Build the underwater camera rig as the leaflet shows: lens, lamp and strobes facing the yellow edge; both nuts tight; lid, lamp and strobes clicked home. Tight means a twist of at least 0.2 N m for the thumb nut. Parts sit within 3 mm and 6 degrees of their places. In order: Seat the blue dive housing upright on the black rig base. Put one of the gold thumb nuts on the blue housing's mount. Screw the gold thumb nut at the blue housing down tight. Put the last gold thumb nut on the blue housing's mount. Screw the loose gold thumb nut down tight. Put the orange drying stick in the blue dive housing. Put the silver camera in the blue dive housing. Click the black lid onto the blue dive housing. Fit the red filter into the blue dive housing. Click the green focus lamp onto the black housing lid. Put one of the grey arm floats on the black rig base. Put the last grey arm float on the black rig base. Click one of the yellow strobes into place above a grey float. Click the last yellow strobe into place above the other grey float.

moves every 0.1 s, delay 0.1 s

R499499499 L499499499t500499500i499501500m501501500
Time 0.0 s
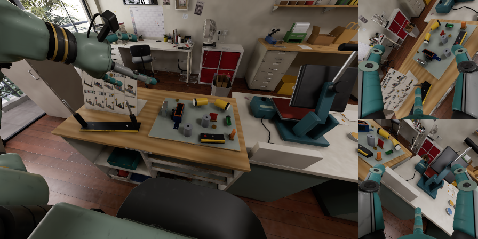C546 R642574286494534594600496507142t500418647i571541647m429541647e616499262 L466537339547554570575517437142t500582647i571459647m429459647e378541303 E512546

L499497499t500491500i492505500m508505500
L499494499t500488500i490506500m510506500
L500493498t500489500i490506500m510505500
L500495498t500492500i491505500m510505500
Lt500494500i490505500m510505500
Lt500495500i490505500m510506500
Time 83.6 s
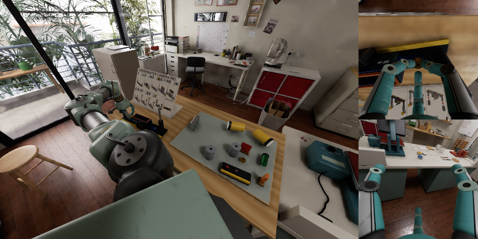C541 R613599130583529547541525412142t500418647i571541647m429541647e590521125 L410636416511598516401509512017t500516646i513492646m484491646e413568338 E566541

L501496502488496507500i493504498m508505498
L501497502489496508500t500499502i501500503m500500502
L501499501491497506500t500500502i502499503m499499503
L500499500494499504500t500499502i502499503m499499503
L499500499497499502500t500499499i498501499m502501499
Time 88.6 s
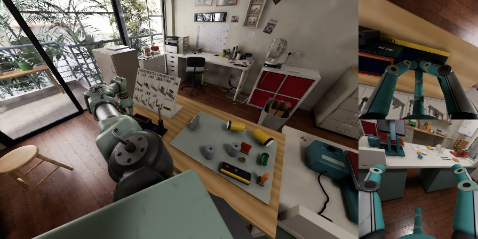C541 R612599130583529547541525412142t500418647i571541647m429541647e590521125 L410636417500600500402500481006t500512647i509495646m490496646e422564349 E566541

L499495499499507500500t500499499
L499495499500472500500i501499501m502497501
L499496499500446500500m501500500
L499497498501432500500m500501500
L500498498500427500500e500506499
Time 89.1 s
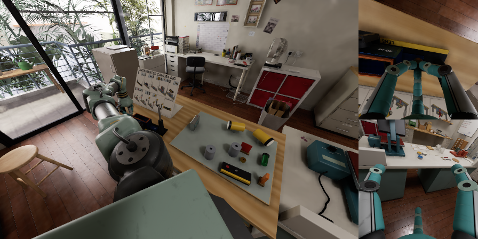C541 R613598130583529547541525412142t500418647i571541647m429541647e590520125 L410635416500600500405500469006t500511646i510494647m491493647e422563348 E566541

L500498499500426500500
L500501499500438500500i500501500
L499506500500460500500
L499508499500494500500
L499506499500529500500
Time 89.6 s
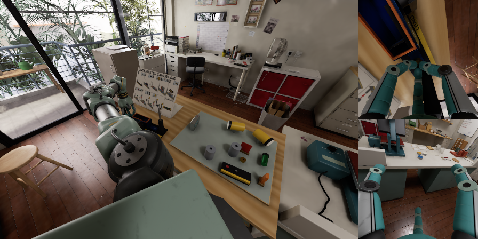C541 R613598130583529547541525412142t500418647i571541647m429541647e590520125 L411636416500600500460500408005t500511646i510495647m491495647e422565348 E566541

L499505498500555500500i500499500
L498505499500569500500i500499500e499500499
L498505499499574500500
L498505499499576500500t500501501
L499502499499564500500i501499501
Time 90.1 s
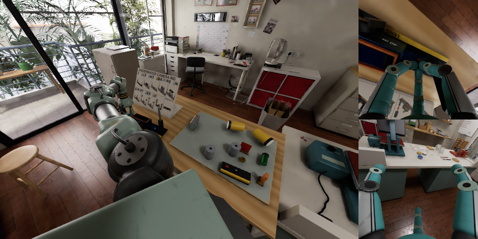C541 R612598130583529547541526412142t500418647i571541647m429541647e590520125 L410636417500600501408500461005t500510646i509495646m490495646e422564349 E566541

L499498499499542500500m501498501
L499495499499508500500i501499501
L499495499500472500500e498500499
L499496499500446500500e499505497
L500497498501432500500m500501500
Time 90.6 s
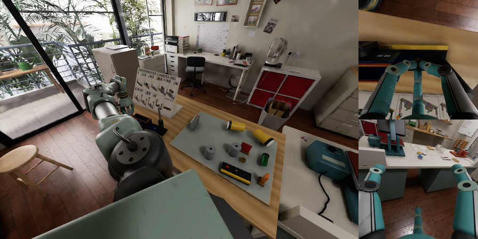C541 R613598130583529547541525412142t500418647i571541647m429541647e590521124 L410636416499600500401499487007t500511647i510494647m491493647e422563348 E566541

L500498498500427500500
L500498499500426500500
L500501500500438500500
L500506500500460501500
L499508499500494500500
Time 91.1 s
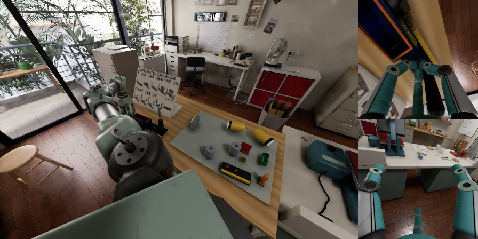C541 R612598130583529547541525412142t500418647i571541647m429541647e590520125 L411635416500600500454500411006t500511647i510494647m491494647e422564348 E566541

L499506499500529500500e502505501
L498505498500555499500
L498505499500569500500m500499500
L498505499499574500500t500499499
L498505499499576500500
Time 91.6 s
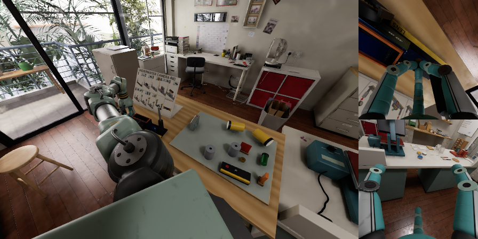C541 R612599130583529547541526412142t500418647i571541647m429541647e590521125 L410637417500600501418500443006t500512647i509494646m490496646e422565349 E566541

L498502499499564500500i501500501
L499497499499541500500t500498499m501498501e499498500
L499495499500507500500m501497501
L499495499500472500500i502500501
L499496499500446500500m500499500
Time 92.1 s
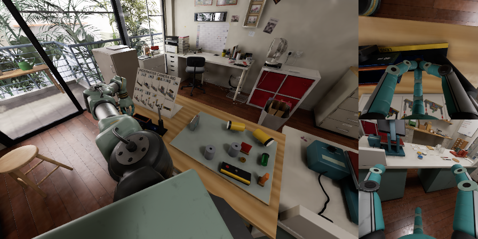C541 R612598130583529547541525412142t500418647i571541647m429541647e590520124 L411636416500600500400500500006t500511646i510495647m491494647e422563348 E566541

L499497498500432500500i500500499m500501500
L500498499500427500500t500500501e501506499
L500498499500426501500
L499501499500438501500
L499506499500460501500i500500501
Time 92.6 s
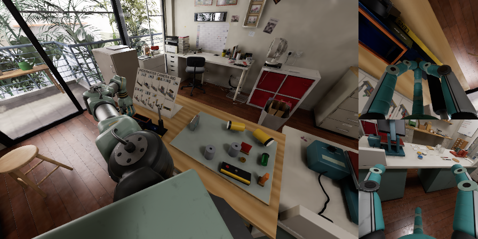C541 R612598130583529547541525412142t500418647i571541647m429541647e590520125 L410635416500600499441499419006t500511647i510495646m491494647e422564348 E566541

L499508499500494500500
L499506499500529499500
L499505498500555499500
L499505499500569499500e499500499
L499505499499574500500e500500500
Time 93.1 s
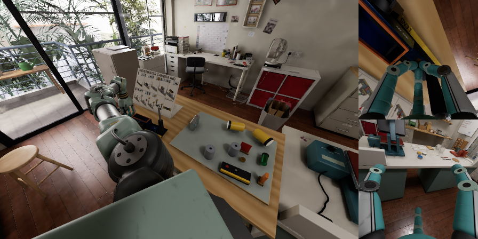C541 R612598130583529547541526412142t500418647i571541647m429541647e590520125 L410636417500600500431500428005t500511647i508495646m490495646e423565349 E566541

L499505499499576500500t500500499i502499501
L499502499499564500500
L499498499499542500500
L499495499m501498501
Li503499501m501497501
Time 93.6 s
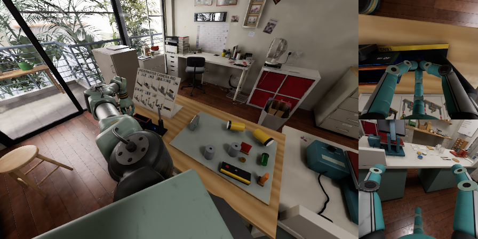C541 R612598130583529547541525412142t500418647i571541647m429541647e590520125 L410636416500600500400500504006t500512647i509495646m490496646e423563349 E566541

Li501500500m500499500
hold
Li499500500
Lm500501500
hold
hold
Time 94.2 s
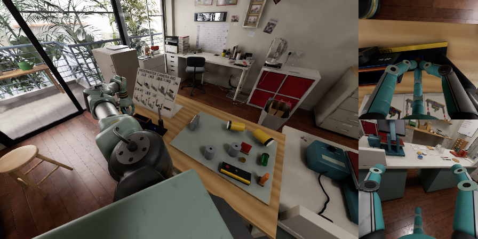C541 R613598130583529547541525412142t500418647i571541647m429541647e590520125 L410635416500600500400500507006t500511646i510494647m491494647e422563349 E566541

L499499499500477500500
L499498498501453500500e497503498
L499498498501434500500
L499498499501428500500
L499499499500426500500e501507499
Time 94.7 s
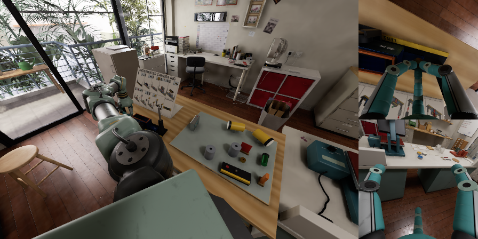C541 R613598130583529547541525412142t500418647i571541647m429541647e590521125 L410635416500600500409500459006t500511646i510494647m491495647e422563348 E566541

L500500499500429500500
L500504499500448500500
L500507499500475500500
L499507499500512500500
L499505499500543500500
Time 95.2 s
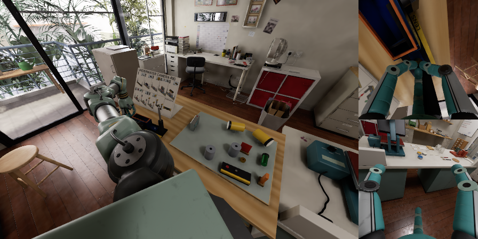C541 R612598130583529547541525412142t500418647i571541647m429541647e590521125 L411637416500600500460500408006t500511646i509495646m491495646e422566348 E566541

L498505499500564500500m500499500
L499505499499573500500e500499500
L499505499499575500500
L499504500499572500500m501498501
L499500500499553500500i502500501
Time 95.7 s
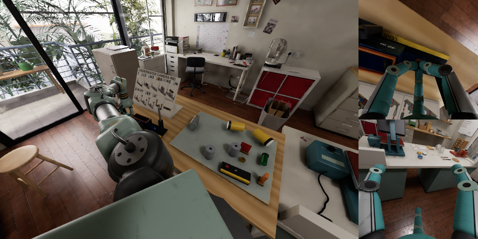C541 R612599130583529547541526412142t500418647i571541647m429541647e590521125 L410637416500600500404500471005t500512647i508495646m490496646e422564349 E566541

L498496500499527500500t500499500
L499495499500489500500i503499502
L499495499500458500500m500497501e498503497
L500496498501437500500i501500500m499500500
L500497499501428500500i499500499
